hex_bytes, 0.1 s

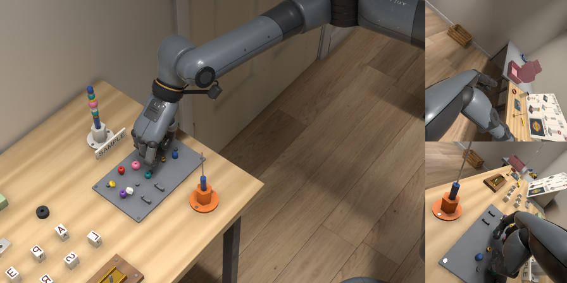R -110 1065 838, 1 100 4, -59 4 -80, 8, tips 17 29 108, 25 63 109, 6 44 75, -13 40 67. L 110 756 195, -85 27 45, 34 -39 86, 96, tips 17 13 122, 29 -106 123, 6 -107 125, -18 -107 121. Base. Camera 1099, 0 77 63, 100 0 0

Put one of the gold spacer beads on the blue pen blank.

8007F8822800800800EBB800800800800800800800800800800800800800800800800800800000800800800800800800800800800800800800800800800
